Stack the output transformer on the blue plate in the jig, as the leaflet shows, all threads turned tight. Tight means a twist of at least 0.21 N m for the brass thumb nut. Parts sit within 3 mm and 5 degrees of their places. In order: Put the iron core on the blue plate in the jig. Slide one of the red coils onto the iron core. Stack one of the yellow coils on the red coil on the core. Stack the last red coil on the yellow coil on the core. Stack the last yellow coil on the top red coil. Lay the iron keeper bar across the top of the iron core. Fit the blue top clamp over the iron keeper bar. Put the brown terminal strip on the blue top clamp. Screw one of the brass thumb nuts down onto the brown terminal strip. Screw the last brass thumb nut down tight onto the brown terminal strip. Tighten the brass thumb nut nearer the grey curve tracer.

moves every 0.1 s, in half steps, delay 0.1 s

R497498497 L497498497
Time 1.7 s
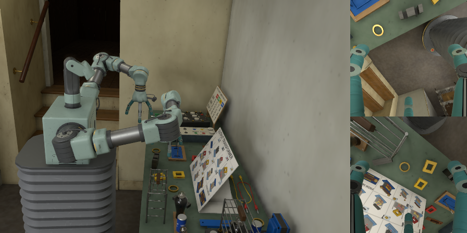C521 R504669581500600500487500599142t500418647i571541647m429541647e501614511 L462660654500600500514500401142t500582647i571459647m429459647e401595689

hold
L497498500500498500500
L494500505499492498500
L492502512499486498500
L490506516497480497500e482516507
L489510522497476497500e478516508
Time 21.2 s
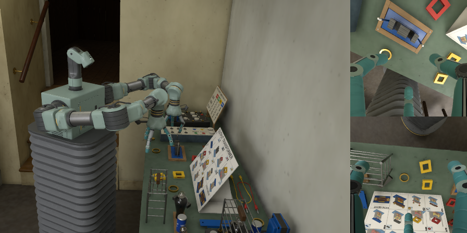C521 R488669587500600500543500590142t500418647i571541647m429541647e446614530 L515683670500600500587500451083t500549647i543475646m457475647e479629731

B480567420
B481566422
B481563425
B482560428
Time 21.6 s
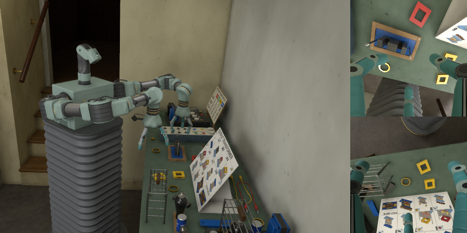C521 R483669592500600500562500579142t500418647i571541647m429541647e430614545 L527683667500600500575500433083t500549647i543475646m457475647e505629733

B483556433
B484552438
B485547444
B486541451
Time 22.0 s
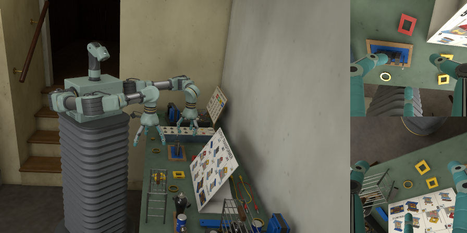C521 R480669596500600500575500566142t500418647i571541647m429541647e419614560 L537683662500600500562500421083t500549647i543475646m457475647e527629731

B488535458
B490529465
B492522473
B494515482
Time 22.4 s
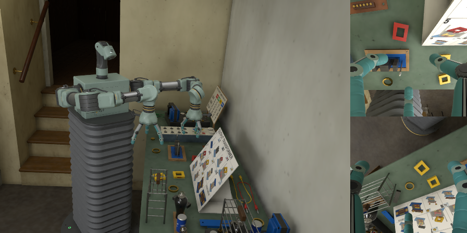C521 R478669599500600500581500558142t500418647i571541647m429541647e414614569 L542683659500600500553500415083t500549647i543475646m457475647e539629729

B497508490
hold
hold
hold
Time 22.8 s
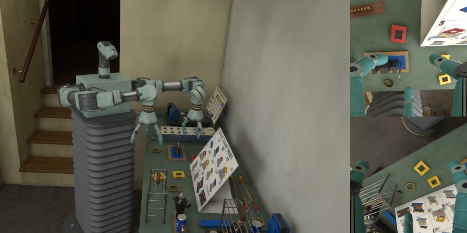C521 R478669600500600500582500557142t500418647i571541647m429541647e413614571 L542683658500600500552500414083t500549647i543475646m457475647e541629728

hold
hold
L509488508500490500500
L520478512500476500500
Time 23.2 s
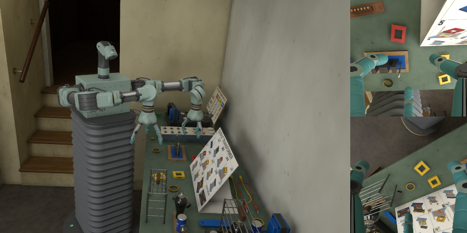C521 R478669600500600500582500557142t500418647i571541647m429541647e413613571 L543683658500600500552500415083t500549647i543475646m457475647e541629729

L537466519500458500500
L549464527500444500500
L559478534500434500500
L565500537500430500500
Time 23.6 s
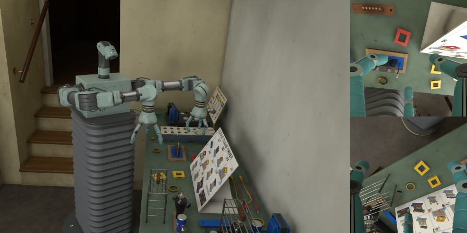C521 R478669599500600500582500557142t500418647i571541647m429541647e413613571 L550678662500600500574500433083t500549647i543475646m457475647e540628731

L568526537500428500500
L566544536500428500500
L566554536502428499500
L565558534500428497500
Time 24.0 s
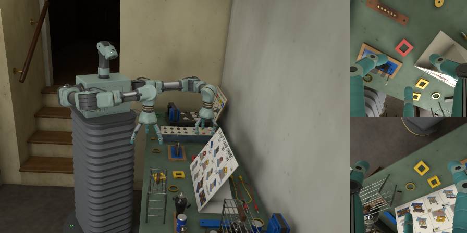C521 R478669600500600500582500557142t500418647i571541647m429541647e413613571 L560683667499600500593501463083t500549647i543475646m457475647e540630734

L565558534500428497500
L566558536499428498500
L565558537500428500500
L566558539500428500500
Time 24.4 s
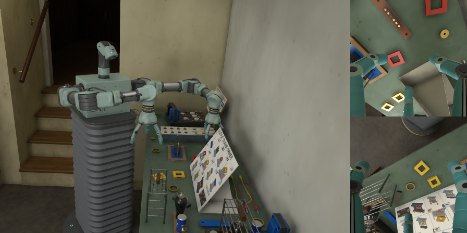C521 R478669599500600500582500557142t500418647i571541647m429541647e413614571 L573695674500600500600500509083t500549647i543475646m457475647e539634736

L566558536500428500500
L566556536499428498500
L565556534500428497500
L566556536500428497500
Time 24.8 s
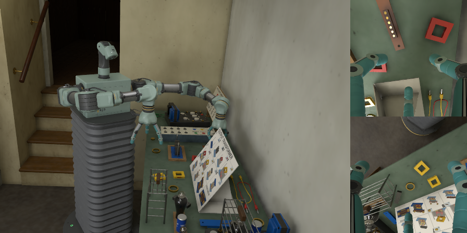C521 R478669599500600500582500557142t500418647i571541647m429541647e413614571 L585705680500600500587500549083t500549647i543475646m457475647e540638734

L566558536502428499500
L566558536500428500500
L562556534500430500500e511526447
L558550532499434498500e512528443
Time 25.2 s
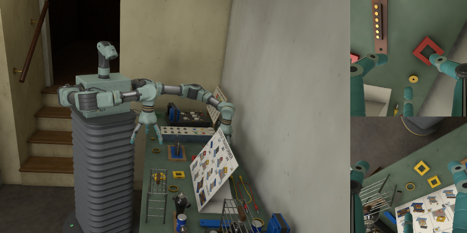C521 R478669599500600500582500557142t500418647i571541647m429541647e413613571 L595714685499600500564500577083t500549647i543475646m457475647e541641730

L546540527500448497500e509524448
L532526520500462497500
L515514511
L505504506500490500500
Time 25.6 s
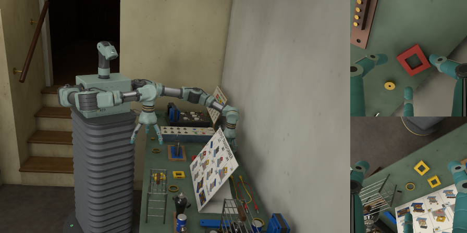C521 R478669599500600500582500557142t500418647i571541647m429541647e413614571 L603721689500600500538500593083t500549647i543475646m457475647e542645722

L498498501
hold
hold
hold
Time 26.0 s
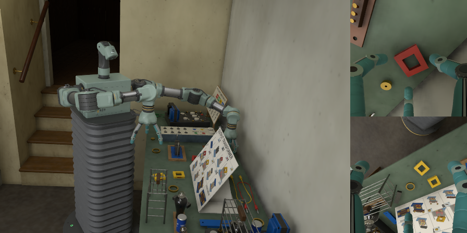C521 R478669599500600500582500557142t500418647i571541647m429541647e413614571 L604721689500600500537500593083t500549647i543475646m457475647e542645721

hold
hold
L494496499
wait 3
L496512501
L496530498
L496542498
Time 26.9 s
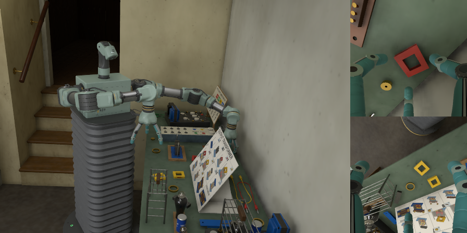C521 R478669599500600500582500557142t500418647i571541647m429541647e413614571 L604723689500600500537500593083t500549647i543475646m457475647e542646720

L496542498
L496526501
L496512501
hold
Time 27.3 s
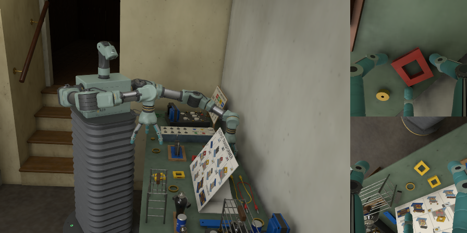C521 R478669599500600500582500557142t500418647i571541647m429541647e413614571 L604729689500600500537500593082t500549647i543475646m457475646e542649718

Lt500496500i496502500m504502500
Lt500495500
Li496502500m504503500
Lt500495499i496502500m504503500
Lt500495499i496502500m504503500
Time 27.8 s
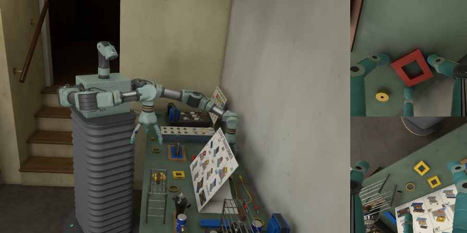C521 R478669599500600500582500557142t500418647i571541647m429541647e413614571 L604729689500600500537500593075t500545647i539477646m460477646e542650718

Lt500495500i496502500m504502500
Lt500501500i496502500m501500500
Lt500498500m504502500
Lt500493498i491506498m511506498
Lt500486497i485509496m517510496
Lt500486497i483510495m518511495
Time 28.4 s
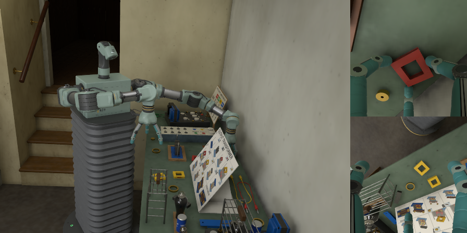C521 R478669599500600500582500557142t500418647i571541647m429541647e413614571 L604729689500600500537500593068t500541646i536480646m462478646e542649718

Li484508496
hold
Li484507496
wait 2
L493476501
L489452496
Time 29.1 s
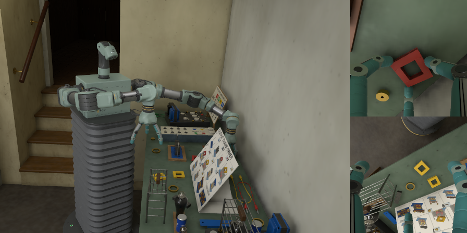C521 R478669599500600500582500557142t500418647i571541647m429541647e413614571 L604729689500600500537500593066t500540646i535481646m462479646e542649718

L479418487
L465394477i483506496
L452380467
L442374462
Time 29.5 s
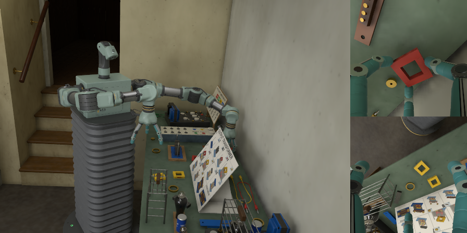C521 R478669600500600500582500557142t500418647i571541647m429541647e413614571 L600715686500600500537500593066t500540646i535480646m462479646e542642725

L440376459
L439376457500500500500
L440378456
L439376455
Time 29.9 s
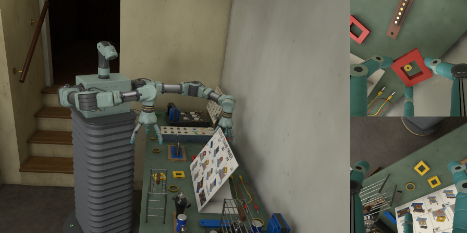C521 R478669599500600500582500557142t500418647i571541647m429541647e413614571 L590695678500600500537500593066t500540646i534480646m462479646e541635730

L439376457
L439376457
L437378456
L436380454
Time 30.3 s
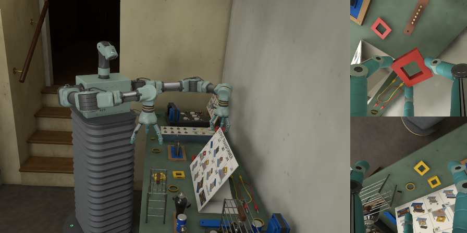C521 R478669599500600500582500557142t500418647i571541647m429541647e413614571 L581675671500600500537500593066t500540646i534480646m462479646e541628729

L428388448
L420402442i483505496m519509495
L408432433
L401464428
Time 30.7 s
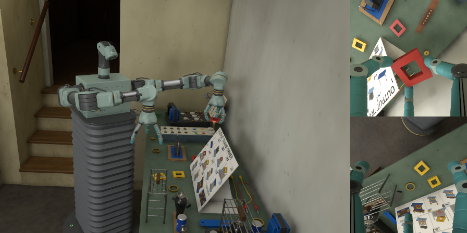C521 R478669599500600500582500557142t500418647i571541647m429541647e413614571 L569659662500600500537500593066t500539646i534480646m462479646e541621723

L397506427
L400538427e510518453
L401560428
L401566428
